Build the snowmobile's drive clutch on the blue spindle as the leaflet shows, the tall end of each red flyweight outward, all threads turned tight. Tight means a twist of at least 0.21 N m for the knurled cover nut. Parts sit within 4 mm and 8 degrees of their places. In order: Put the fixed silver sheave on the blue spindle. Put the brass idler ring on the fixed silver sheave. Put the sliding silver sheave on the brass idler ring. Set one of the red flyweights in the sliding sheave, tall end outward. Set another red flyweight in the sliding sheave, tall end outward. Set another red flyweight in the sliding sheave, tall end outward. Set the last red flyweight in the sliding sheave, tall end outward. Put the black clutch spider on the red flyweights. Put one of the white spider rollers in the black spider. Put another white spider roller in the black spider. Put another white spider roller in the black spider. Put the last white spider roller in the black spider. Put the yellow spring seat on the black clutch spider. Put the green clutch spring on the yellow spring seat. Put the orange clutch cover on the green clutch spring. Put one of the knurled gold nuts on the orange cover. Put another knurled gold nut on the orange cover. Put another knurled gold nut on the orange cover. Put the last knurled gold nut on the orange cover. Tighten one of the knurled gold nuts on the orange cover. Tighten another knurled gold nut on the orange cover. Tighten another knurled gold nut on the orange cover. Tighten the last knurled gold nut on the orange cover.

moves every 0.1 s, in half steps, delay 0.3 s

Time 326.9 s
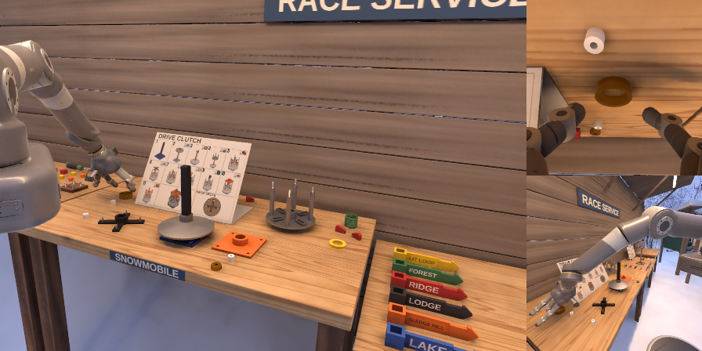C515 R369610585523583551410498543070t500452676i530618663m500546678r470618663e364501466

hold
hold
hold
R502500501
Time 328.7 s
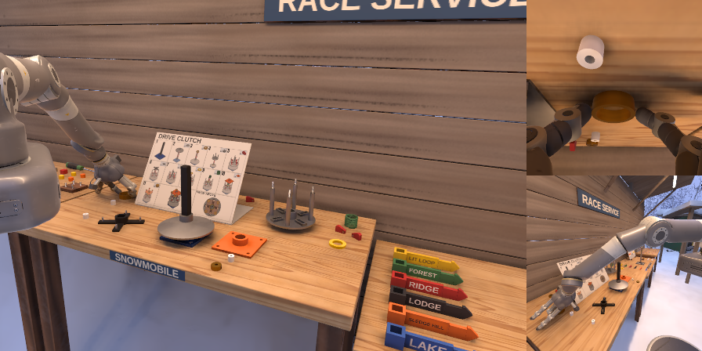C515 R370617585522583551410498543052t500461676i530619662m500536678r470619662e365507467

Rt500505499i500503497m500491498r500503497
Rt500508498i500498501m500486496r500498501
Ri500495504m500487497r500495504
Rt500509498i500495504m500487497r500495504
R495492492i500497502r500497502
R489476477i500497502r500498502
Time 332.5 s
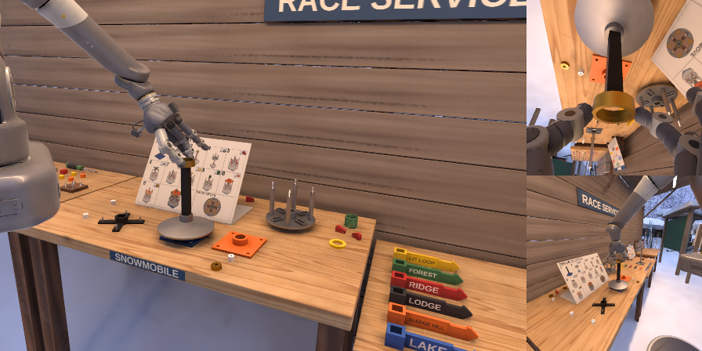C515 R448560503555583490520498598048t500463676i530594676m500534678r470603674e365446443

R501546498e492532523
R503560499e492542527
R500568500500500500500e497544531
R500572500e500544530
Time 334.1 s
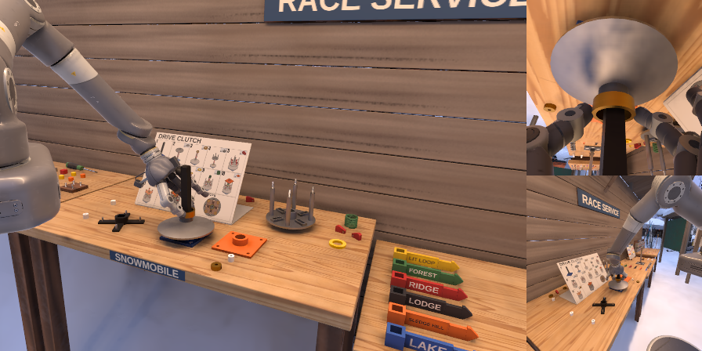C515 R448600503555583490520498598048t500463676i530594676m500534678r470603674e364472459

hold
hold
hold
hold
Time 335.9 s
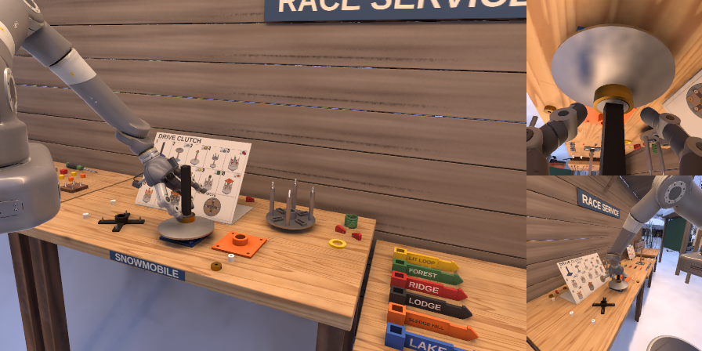C515 R446598504555583490520498598066t500454676i530622659m500543678r470618663e363471458

Rm500501500r500504496
Rt500488502i500499501m500512501r500502498
Rt500464500i500499500m500537499r500504496
Rt500441488i500497501m500551493r500503496
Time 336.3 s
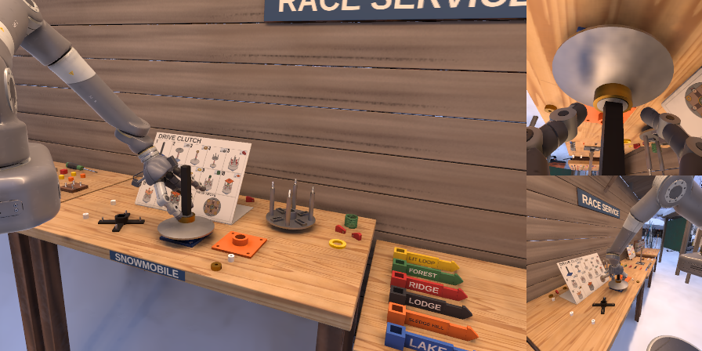C515 R446598504555583490520498598066t500454676i530625657m500544678r470622660e363471458

Rt500440480i500495502m500552487r500498500
Rt500459481i500497500m500537485
Rt500479487i500500498m500524486r500500498
Rt500490493r500501498
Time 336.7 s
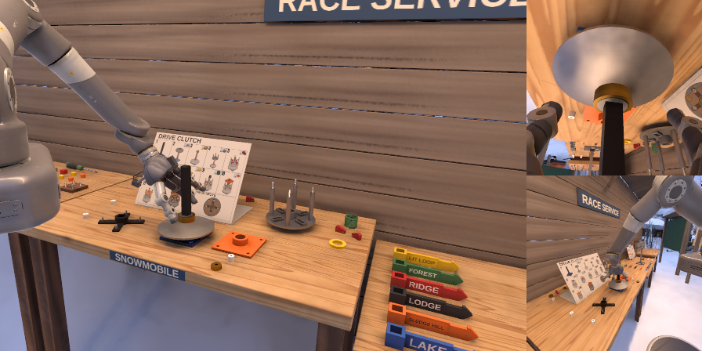C515 R446599504555583490520498598152t500403670i530619662m500595673r470620661e363471458

hold
Ri500500499
Rt500498498m500502499
R500496500t500509507i500495502m500495502r500495502
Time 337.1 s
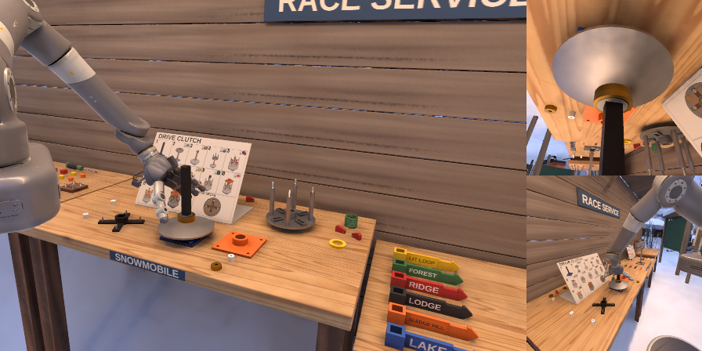C515 R446599504555583490520498598152t500382658i530619660m500617661r470619660e363471458

R502482501500504500500t500516512i500488508m500487508r500487508
R505468504501512503500i500487509m500487509r500488508
R510462514503530510500t500512509i500489508m500489509r500489508
R518462521505550515500t500503502m500496503
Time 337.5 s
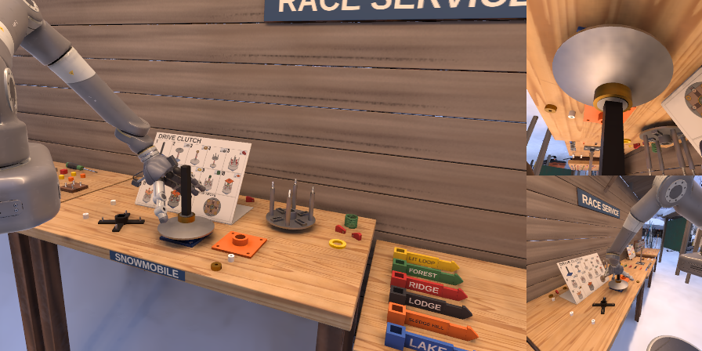C515 R446597504555583489522498598152t500387662i530613663m500612664r470613663e363470457

R526464529510564521500t500503502i500495503m500495503r500494504
R528468527513570522500t500501501i500499501r500498501
R531468526516572521500t500505503i500497501m500495502r500497501
R533468527521572518500t500499499i500499500m500499500e576504513
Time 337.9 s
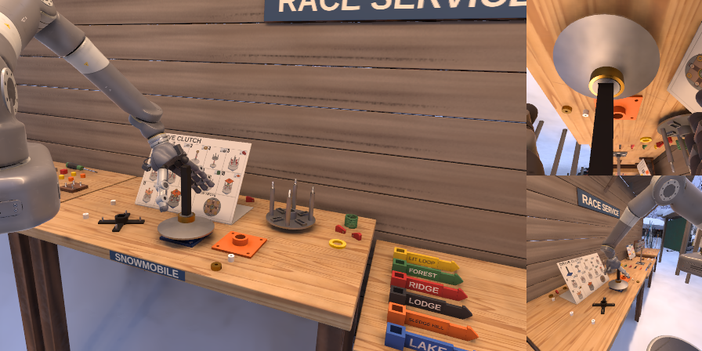C515 R449589508540589477554498584152t500396669i530602671m500602671r470602671e375467460

R538468529526570516500t500504502i500496502m500498501r500496502e566496505
R541468528527566514500t500500501i500500501m500501501r500499501
R546468525530564511500t500502501i500501500m500501500r500501500
R549468524533562508500t500509504i500496502m500496502r500496502
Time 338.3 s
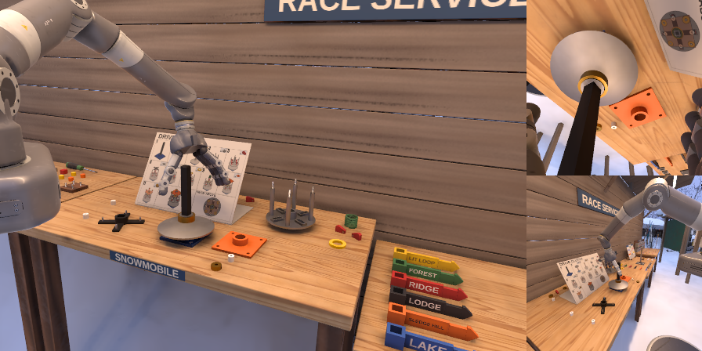C515 R455582514514596477590498543152t500398670i530599672m500599673r470599672e392468463

R552470521535560502500t500499500i500499500m500499500r500500501
R557472519537556499500t500497499i500501500m500501500r500501500
R562476516538550495500m500502499r500502499
R565480513539546491500
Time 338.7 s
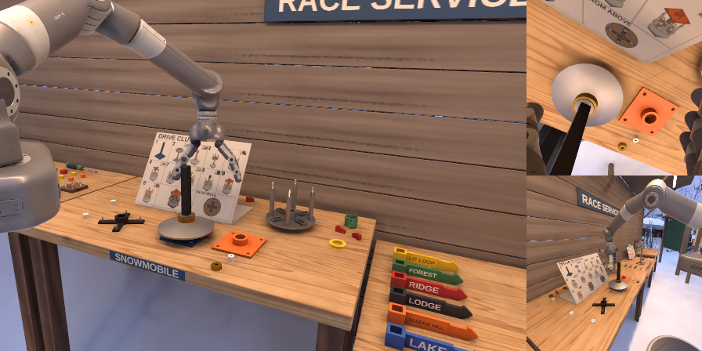C515 R467574521501600501600499490152t500401672i530597674m500597674r470598674e401462460

R567486508540542485500e495472483
R570490502538536482500e498474482
R569496498537528480500e516470478
R569502493535522479500e543462469
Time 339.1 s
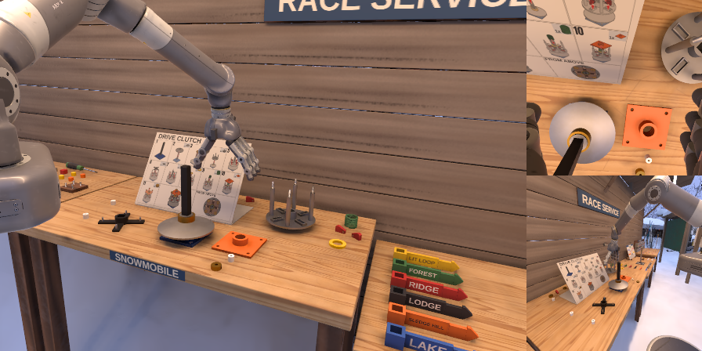C515 R481570524511596524591500460152t500399671i530600673m500599673r470599673e403456456

R557504491528514481500
R536504490518506485500
R521506490512502490500
R519506494512500491500
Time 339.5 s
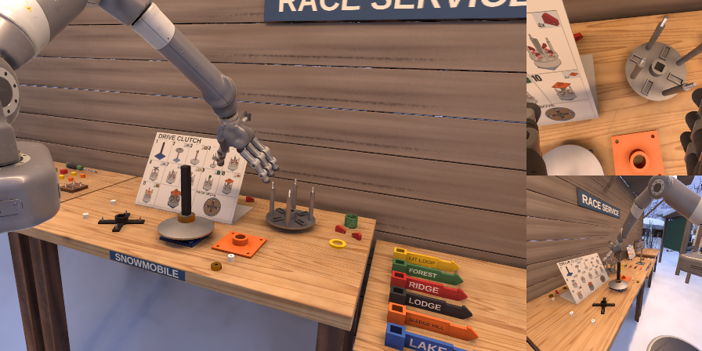C515 R496570524529585544583501444152t500399671i530600673m500599673r470599673e411449451

R522506493512502491500
R522510491511502493500
R522508493512502491500
R536512490520498486500
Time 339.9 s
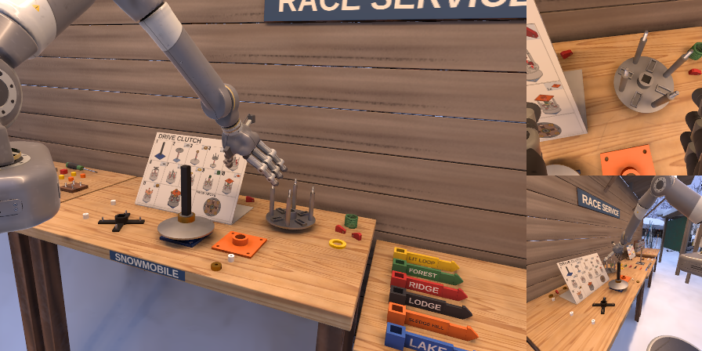C515 R501571522536578551582500443152t500399671i530600673m500599673r470599673e418447447

R550518484528494482500e478572554
R560520481532492477500e514576543
R562528476534486476500e556576527
R560532475538480478500e594580511
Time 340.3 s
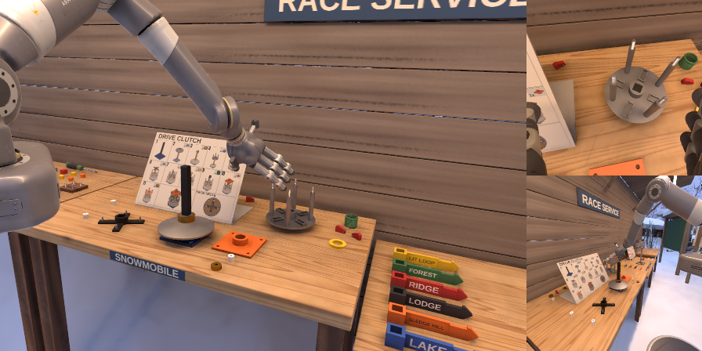C515 R508574520541567562583501444152t500399671i530600673m500599673r470599673e414457456

R555536478539474480500e625582490
R549538482538472484500e632592478
R545544487535470487500e615612476
R541550498531470490500e594626475
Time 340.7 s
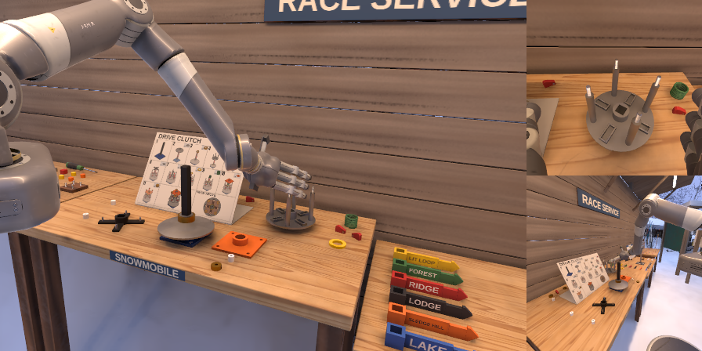C515 R521580516540541582590499457152t500399671i530600673m500599673r470599673e432474458

R528550510523478496500
R515540518511490500500
R503522516504496499500
hold
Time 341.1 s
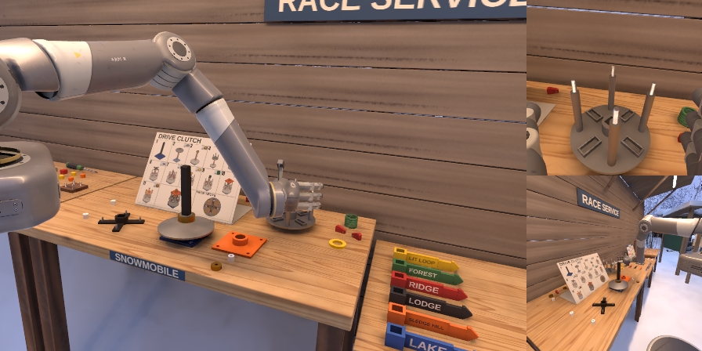C515 R530589516525519595597499475152t500399671i530600673m500599673r470599673e452498453

hold
hold
hold
hold
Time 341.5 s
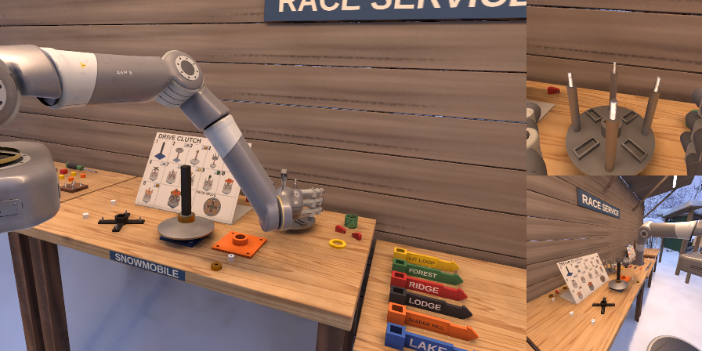C515 R531592518523517596597500476152t500399671i530600673m500599673r470599673e454502453

hold
R499500502
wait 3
R502506511
R507512526499500502500
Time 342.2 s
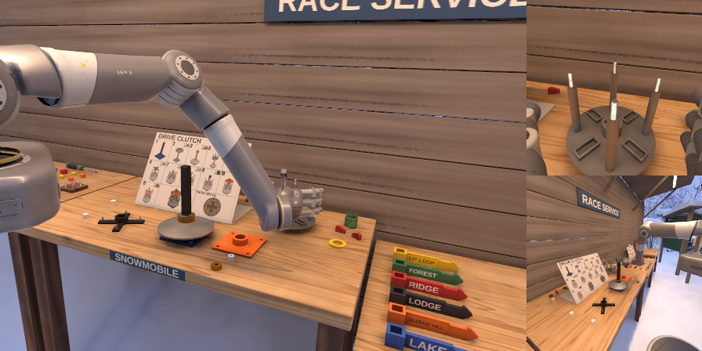C515 R531592518523517596597500476152t500399671i530600673m500599673r470599673e454502453

R512520538
R513524547
R512526549
R511524546
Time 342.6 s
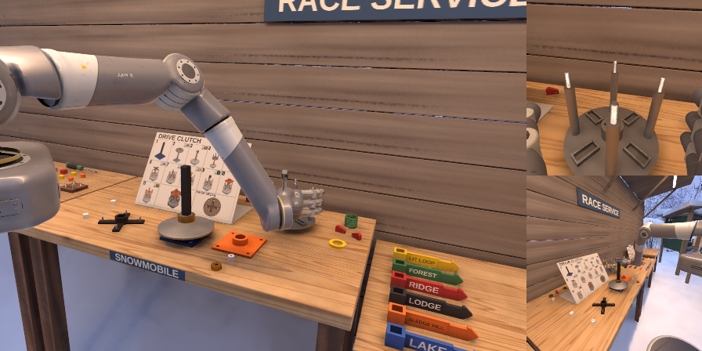C515 R532595524523517596597501477152t500399671i530600673m500599673r470599673e455505452

R509518535
R507510522
R503504510
hold
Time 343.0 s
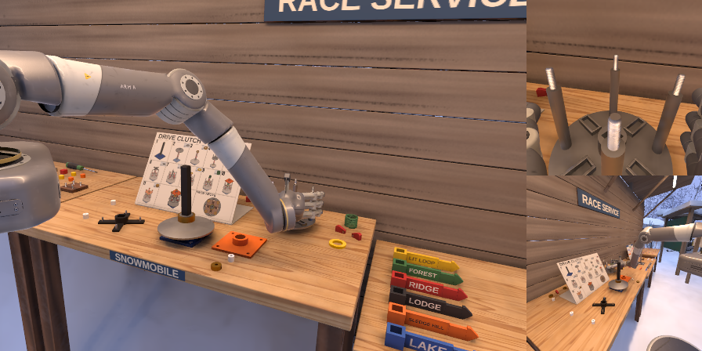C515 R535600534523517596597501477152t500399671i530600673m500599673r470599673e456513451

hold
hold
hold
R500500500t500507504i500493504m500496503r500495503
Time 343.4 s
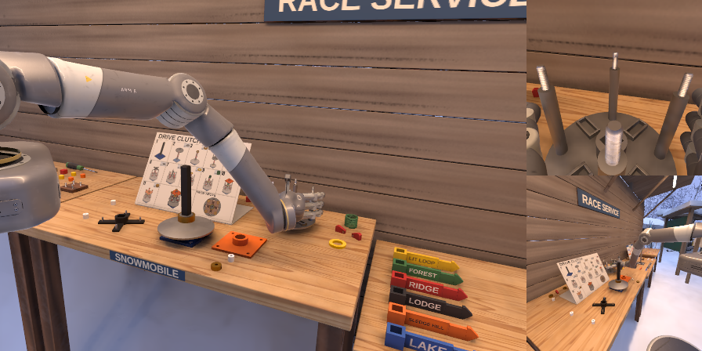C515 R535600535523518596597501476152t500399671i530600673m500599673r470599673e456514451

hold
Ri500493504m500495503
Rt500504502i500494502m500494503r500496502
Ri500494501m500494502r500496502
Rt500503501m500494501r500496502
Ri500495500m500496501r500496502
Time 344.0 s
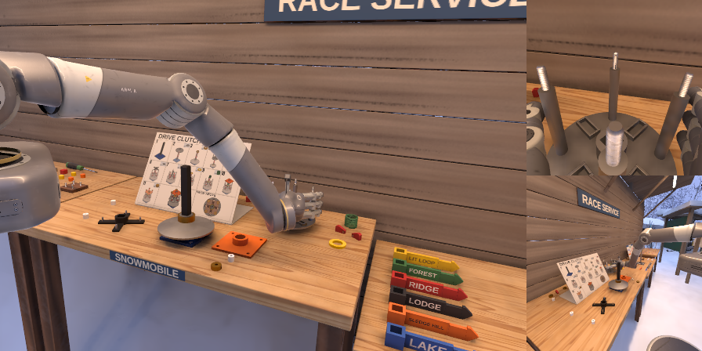C515 R535600535523518596597501476152t500405675i530591678m500594676r470594676e456514451

Rt500498499i500499500m500494500r500495501
Ri500501500m500494500r500494500
Rm500499500
Rt500501501i500499501m500499501r500501500
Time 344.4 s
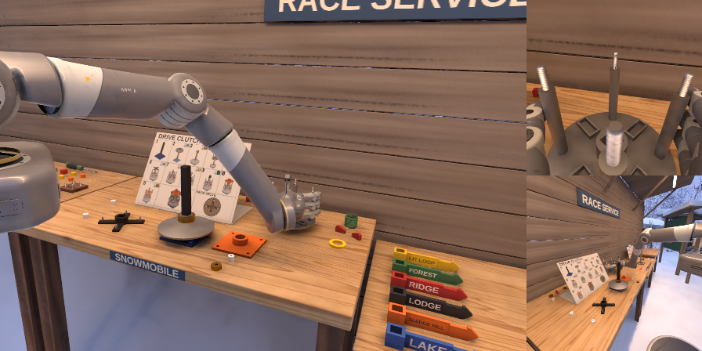C515 R535600535523518596597501476152t500407675i530586678m500588678r470590678e456514451

Rt500512505i500494502m500494502r500497502
Rt500521507i500489503m500489503r500492503
Rt500526508i500486504m500485504r500487504
Ri500487503
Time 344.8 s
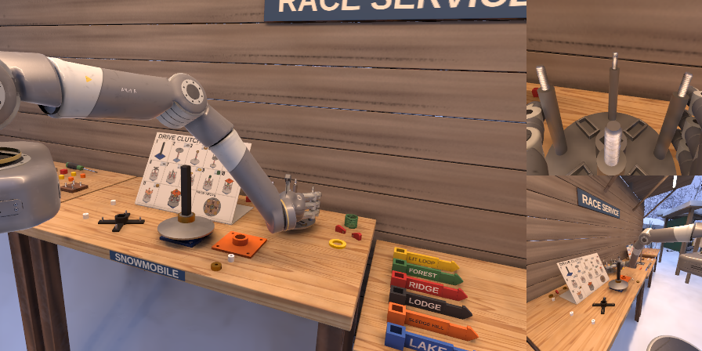C515 R535600535523518596597500476152t500407675i530586678m500585678r470586678e456514451

Rm500485504
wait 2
R499496497
R497490490
R495480483e493484508
R491466478501498498500
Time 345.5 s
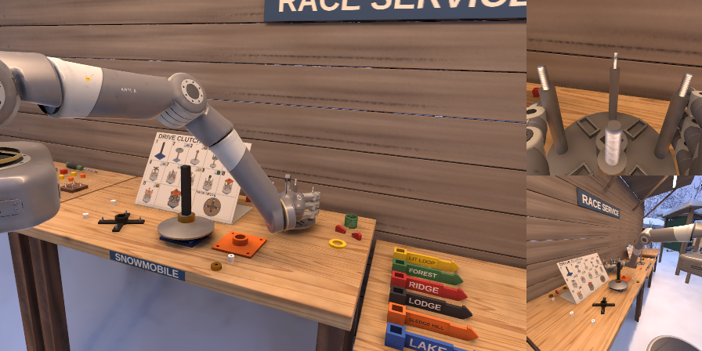C515 R535600535523518596597501476152t500409676i530584678m500584678r470585679e456513451

R486446476503494499500
R479434469502492501500
R474424465500490500500
R468418465501488498500i500493502m500486503r500487503
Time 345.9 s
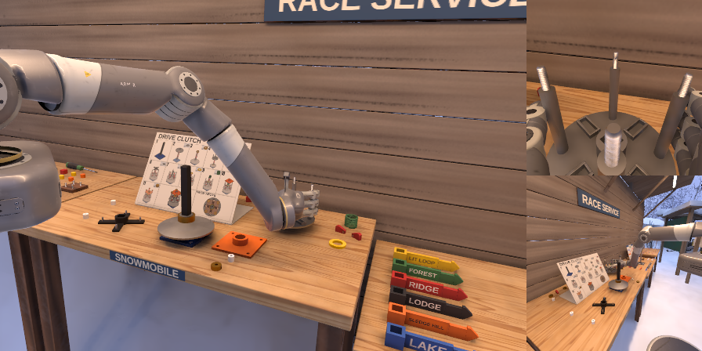C515 R533595530521518596598500478151t500409676i530583679m500584678r470585679e454507453

R460434464500488500500t500513502i500496501e479440505
R455436466499486502500t500508500i500497500
R451432465499486502500t500506499i500497500m500498499r500495500
R457438467502488501500t500506498i500496499m500496499r500495499
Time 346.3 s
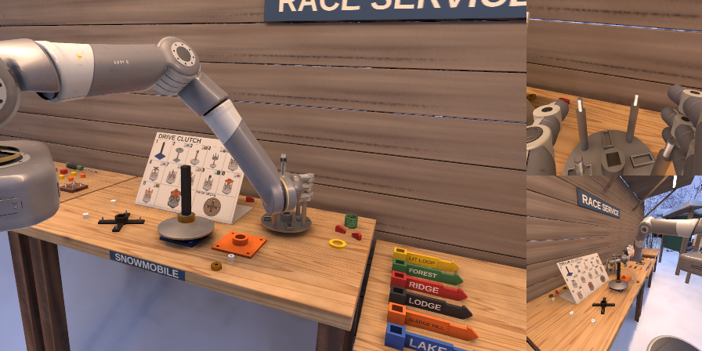C515 R526579522515517597599500485115t500431683i530573681m500570682r470576681e451492454

R477470481t500506498i500494499m500495499r500494499
R495496496t500489494i500505497m500504497r500505497
Rt500490494i500504497m500504497r500504497
Rt500494495i500502498m500501498r500502498
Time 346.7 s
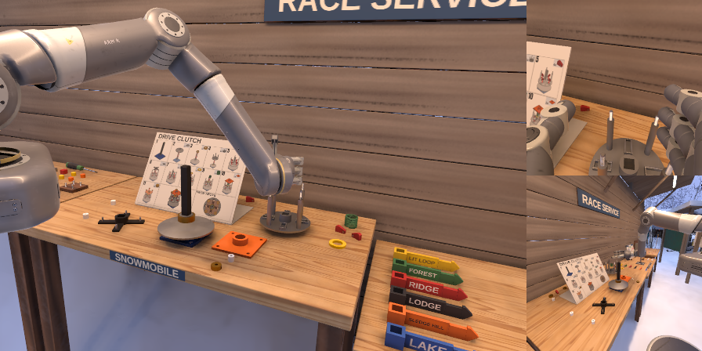C515 R517566516508517598600500492102t500440682i530567681m500565681r470568681e447480453

Rt500502497i500498499m500497499r500498499
R500500500t500505499i500496500m500495500r500496500
Ri500496500m500495500r500496500
Rt500501500i500495500m500495500r500495500
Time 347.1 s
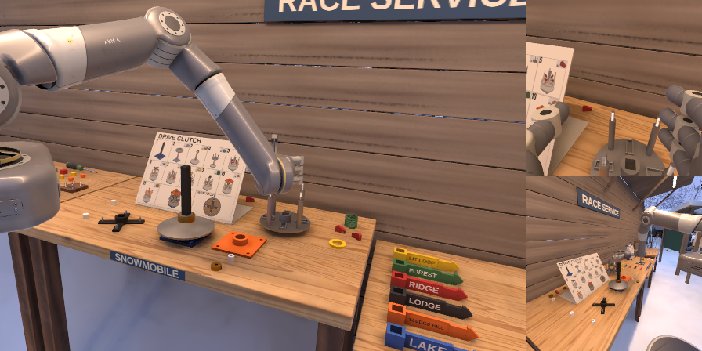C515 R517567516507517598600500493110t500433676i530570678m500567678r470571678e447481453

Ri500495500m500495500r500496500
Ri500495500m500495500r500495500
Rt500502500i500495500m500495500r500495500
Ri500495500m500495500r500495500
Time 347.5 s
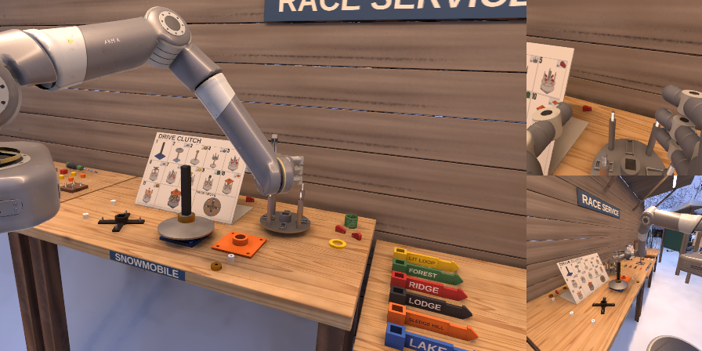C515 R517567517507517598600500493102t500435676i530564678m500561678r470565678e447480453

Rt500503500i500495500m500495500r500495500
Rt500504500i500495500m500495500r500495500
Rt500504500i500495500m500495500r500495500
Rt500504500i500495500m500495500r500495500
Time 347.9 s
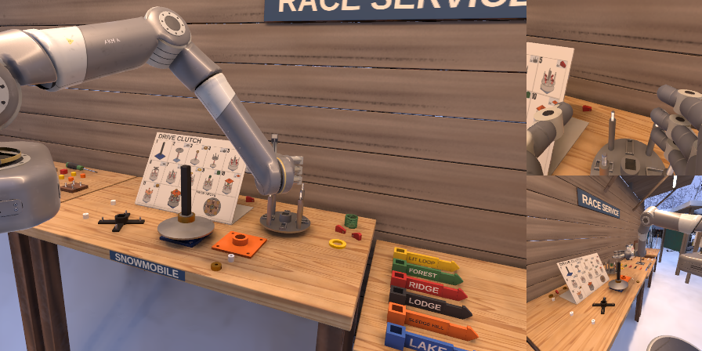C515 R517567517507517598600500493095t500437676i530558678m500555678r470560678e447480453

Rt500504500i500495500m500495500r500495500
Rt500504500i500495500m500495500r500495500
Rt500504500i500495500m500495500r500495500
Rt500505500i500495500m500495500r500495500
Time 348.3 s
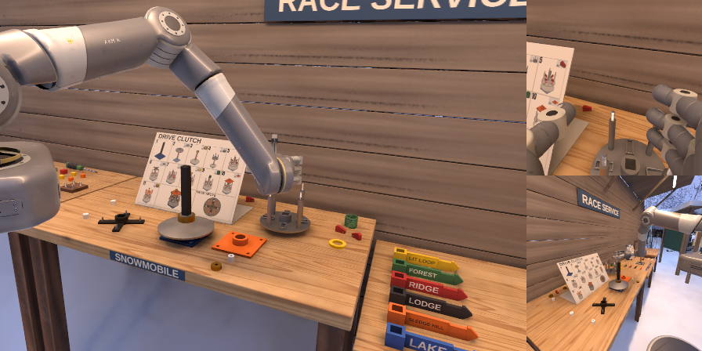C515 R517567517507517598600500493085t500441676i530553678m500549678r470554678e447480453

Rt500505500i500495500m500495500r500495500
Rt500505500i500495500m500495500r500495500
Rt500505500i500495500m500495500r500495500
Rt500505500i500495500m500495500r500495500
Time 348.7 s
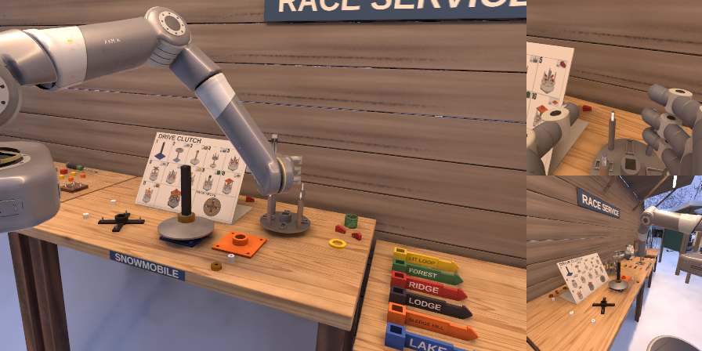C515 R517567517507517598600500493074t500446676i530547678m500543678r470548678e447480453

Rt500505500i500495500m500495500r500495500
Rt500505500i500495500m500495500r500495500
Rt500505500i500495500m500495500r500495500
Rt500505500i500495500m500495500r500495500
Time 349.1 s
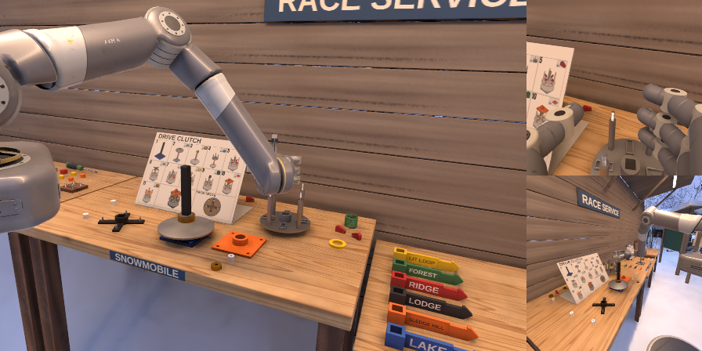C515 R517567517507517598600500493063t500451676i530541678m500537678r470542678e447480453

Rt500505500i500495500m500495500r500495500
Rt500505500i500495500m500495500r500495500
Rt500505500i500495500m500495500r500495500
Rt500505500i500495500m500495500r500495500
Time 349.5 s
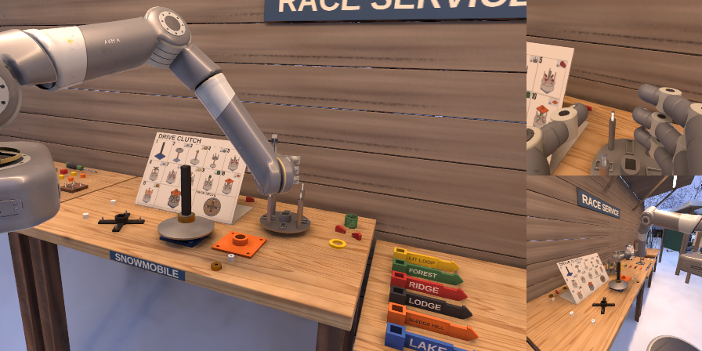C515 R517567517507517598600500493051t500457676i530535678m500531678r470536678e447480453

Rt500505500i500495500m500495500r500495500
Rt500505500i500495500m500495500r500495500
Rt500505500i500495500m500495500r500495500
Rt500505500i500495500m500495500r500495500
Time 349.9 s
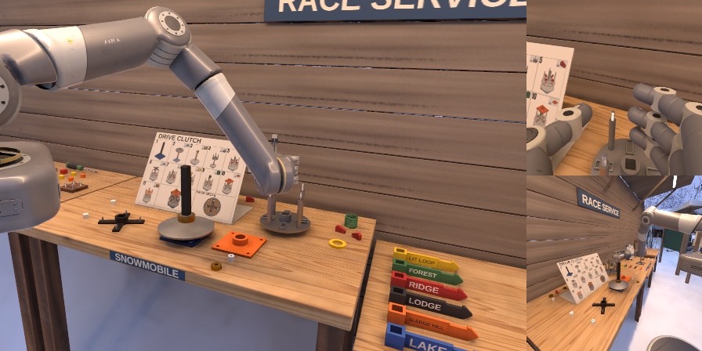C515 R517567517507517598600500493040t500462676i530529678m500526678r470530678e447480453

Rt500505500i500495500m500495500r500495500
Rt500505500i500495500m500495500r500495500
Rt500505500i500495500m500495500r500495500
Rt500505500i500495500m500495500r500495500
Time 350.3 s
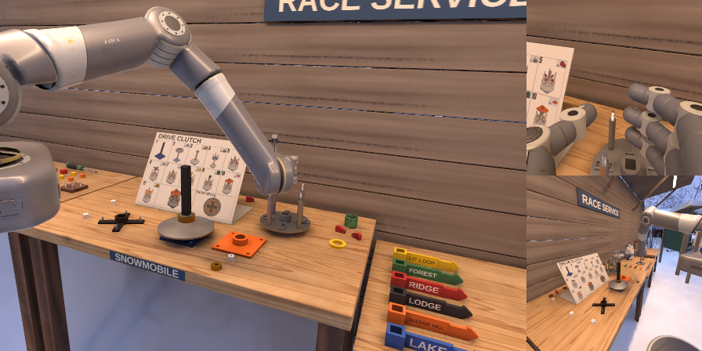C515 R517567517507517598600500493028t500468676i530523678m500520678r470524678e447480453

Rt500505500i500495500m500495500r500495500
Rt500505500i500495500m500495500r500495500
Rt500505500i500495500m500495500r500495500
Rt500505500i500495500m500495500r500495500
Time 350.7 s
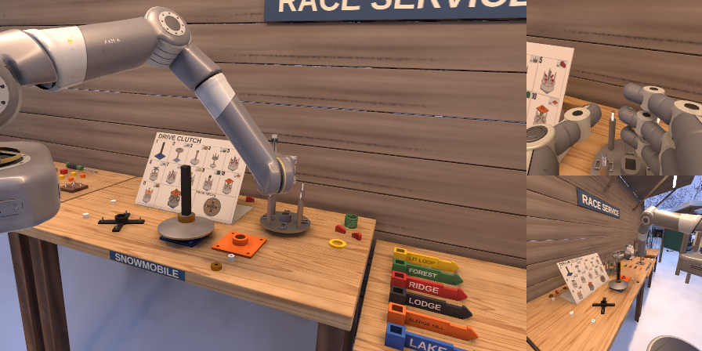C515 R517567517507517598600500493017t500473676i530517678m500514678r470519678e447480453

Rt500505500i500495500m500496500r500495500
Rt500505500i500494500r500494500
Rt500505500r500494500
Rt500505500
